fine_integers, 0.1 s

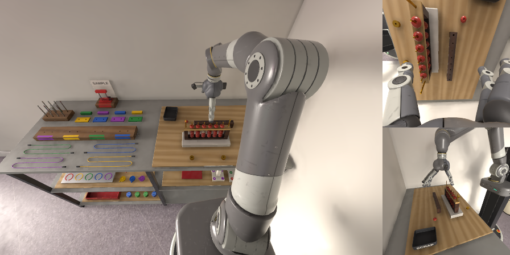R 621 -53 226, 6 -1 -100, 99 -14 6, 152, tips 0 -93 176, 30 121 160, 0 90 178, -30 123 158. Base. Camera 17 145 773, 65 -10 -76, -15 -99 0
62144,-5257,22598,23402,20327,610,15230,0,-9267,17620,3034,12084,16004,0,8999,17846,-3034,12334,15829,0,0,0

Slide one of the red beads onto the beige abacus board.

61667,-4475,22486,23403,20327,608,14308,0,-8067,17620,3034,12503,15670,0,7899,17846,-3034,12520,15642,5,0,-4
